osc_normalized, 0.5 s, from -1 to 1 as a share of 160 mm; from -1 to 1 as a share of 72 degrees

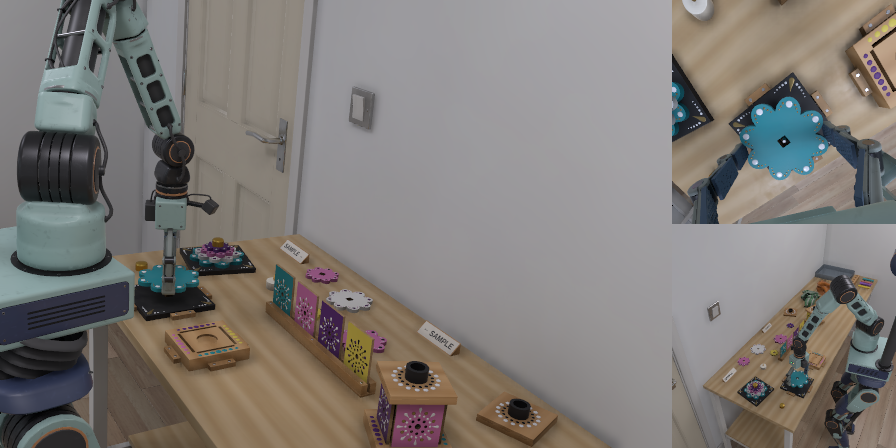R 349 203 56, 1 2 -100, -53 -85 -2, 119. Base. Camera -448 -1085 723, 66 67 -33, 73 -67 10

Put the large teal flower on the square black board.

[-0.001, 0.000, -0.073, 0.000, 0.000, 0.000, -0.51, 0.000, 0.000, 0.000]
